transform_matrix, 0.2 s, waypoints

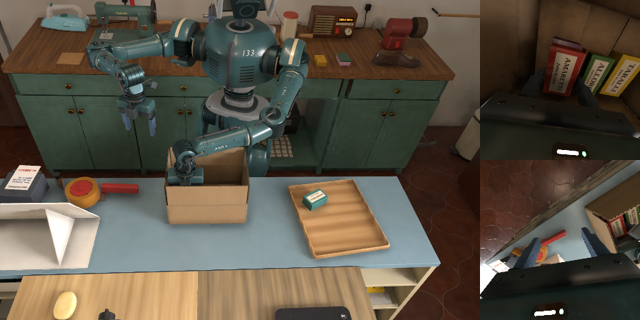R 450 -216 240, 0 0 -100, 1 100 0, 80. L 555 -11 80, 1 0 -100, -35 94 0, 60. Base. Camera 1307 334 1056, -70 -16 -69, -28 96 6
right matrix: -1.000 0.006 -0.001 0.450 0.006 1.000 0.000 -0.216 0.001 0.000 -1.000 0.240; gripper: 0.080
left matrix: -0.938 -0.346 0.006 0.555 -0.346 0.938 0.005 -0.011 -0.007 0.003 -1.000 0.080; gripper: 0.060
base: 0.000 0.000 0.000

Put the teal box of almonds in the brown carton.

right matrix: -1.000 0.006 -0.001 0.450 0.006 1.000 0.000 -0.216 0.001 0.000 -1.000 0.241
left matrix: -0.938 -0.345 0.005 0.555 -0.345 0.939 0.006 -0.011 -0.007 0.004 -1.000 0.118
